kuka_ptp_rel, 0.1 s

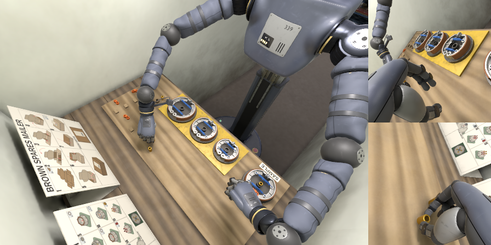R joints 59 32 -81 64 86 -38 -27, 632 -148 43, 0 0 -100, 64 77 0, 4, tips 15 32 123, 16 58 125, 7 44 71, -10 40 63, -21 39 57. L joints 55 33 -41 46 98 -103 -113, 565 272 144, 1 -24 -97, 44 87 -21, 31, tips 15 -24 124, 24 -70 125, 7 -70 126, -10 -40 66, -22 -39 60. Torso joints 786. Base. Camera 806 239 800, -39 -40 -83, -75 66 3

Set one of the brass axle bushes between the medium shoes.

R: PTP_REL {A1 1.41, A2 1.30, A3 -0.64, A4 3.27, A5 -1.51, A6 -0.77, A7 3.37}
R: GRIP(0.0)
R: SET_middle({middle_x 0.0, middle_y 0.0, middle_z -0.9})
R: SET_ring({ring_x 0.0, ring_y -0.1, ring_z -0.9})
L: GRIP(31.2)
